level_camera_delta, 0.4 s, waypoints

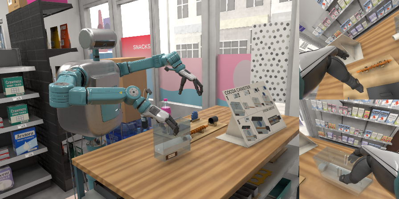R 69 348 993, 40 85 34, 65 0 -76, 58, tips 15 11 124, 20 84 125, 4 84 125. L 214 257 1329, 0 100 1, -87 0 48, 96, tips 15 12 123, 21 -106 124, 4 -106 125. Base. Camera 493, -1 21 98, 100 5 0

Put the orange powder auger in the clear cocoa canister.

R423504523500470500485t503533493i500479497m500487498 L529655480500510500500
